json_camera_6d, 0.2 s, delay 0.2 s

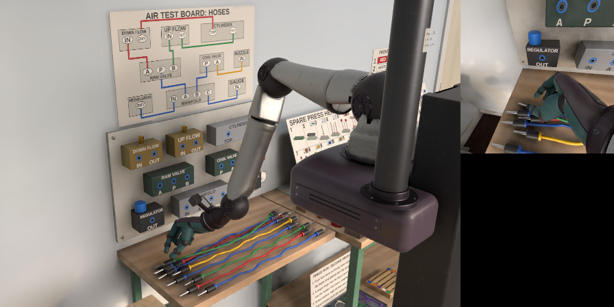R -167 274 1316, -52 85 -4, -54 -29 79, 9, tips 15 30 124, 15 64 126, 6 44 74, -10 40 66, -22 40 59. Base. Camera 1604, 0 -94 -35
{"arm": {"position": [-0.167, 0.274, 1.316], "rotation": [-0.660, -0.428, -0.617, -0.544, -0.295, 0.786], "gripper": 0.009, "thumb": [0.015, 0.030, 0.124], "index": [0.015, 0.064, 0.126], "middle": [0.006, 0.044, 0.074], "ring": [-0.010, 0.040, 0.066], "little": [-0.022, 0.040, 0.059]}, "base": [0.000, 0.000, 0.000]}

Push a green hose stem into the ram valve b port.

{"arm": {"position": [-0.174, 0.281, 1.331], "rotation": [-0.660, -0.428, -0.617, -0.543, -0.296, 0.786], "gripper": 0.009, "thumb": [0.015, 0.030, 0.124], "index": [0.015, 0.065, 0.126], "middle": [0.006, 0.044, 0.074], "ring": [-0.010, 0.040, 0.066], "little": [-0.021, 0.040, 0.059]}, "base": [0.000, 0.000, 0.000]}
